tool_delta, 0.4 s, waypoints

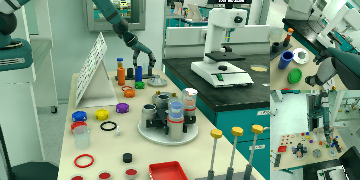R 43 361 1172, 0 100 5, 99 -1 16, 54, tips 15 12 124, 21 81 125, 4 81 125. Base. Camera 485, 0 39 92, 100 0 0

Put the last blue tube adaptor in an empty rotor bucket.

R600494506501494473500t500500500i500501500m500500500 B500500500
